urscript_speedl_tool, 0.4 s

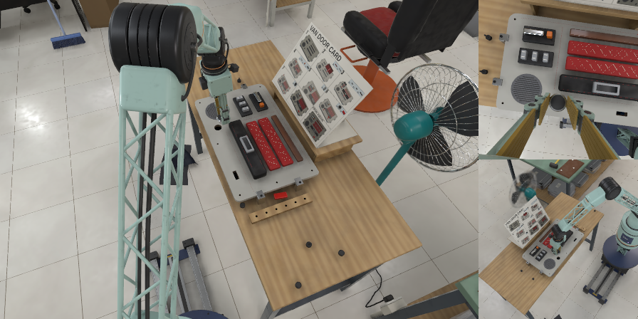R -64 897 841, 7 100 3, 35 0 -93, 46. Base. Camera 1036, 0 82 57, 100 0 0

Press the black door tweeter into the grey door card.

speedl(in_tool([-0.041, -0.034, 0.106, -0.02, 0.12, 0.00]), a=5)
rq_move(204)
set_base([0.000, 0.000, 0.000])
